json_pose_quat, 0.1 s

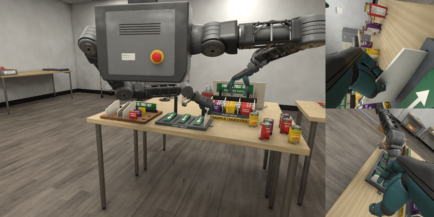R 372 -398 237, 0 0 -100, 14 99 0, 49, tips 15 15 124, 21 79 126, 4 79 125, -13 79 122. L 501 -243 90, 65 -16 -74, 21 98 -3, 0, tips 15 -40 123, 24 -53 125, 6 -53 125, -10 -43 56. Base. Camera -834 -244 431, 95 21 -24, 21 -98 0
{"right": {"position": [0.372, -0.398, 0.237], "rotation": [0.000, 0.072, 0.997, 0.000], "gripper": 0.049, "thumb": [0.015, 0.015, 0.124], "index": [0.021, 0.079, 0.126], "middle": [0.004, 0.079, 0.125], "ring": [-0.013, 0.079, 0.122]}, "left": {"position": [0.501, -0.243, 0.090], "rotation": [0.357, 0.092, 0.928, -0.053], "gripper": 0.000, "thumb": [0.015, -0.040, 0.123], "index": [0.024, -0.053, 0.125], "middle": [0.006, -0.053, 0.125], "ring": [-0.010, -0.043, 0.056]}, "base": [0.000, 0.000, 0.000]}

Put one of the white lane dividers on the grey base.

{"right": {"position": [0.373, -0.398, 0.237]}, "left": {"position": [0.499, -0.244, 0.086], "thumb": [0.021, -0.080, 0.098], "index": [0.018, -0.031, 0.113], "middle": [0.004, -0.032, 0.112], "ring": [-0.010, -0.042, 0.056]}}
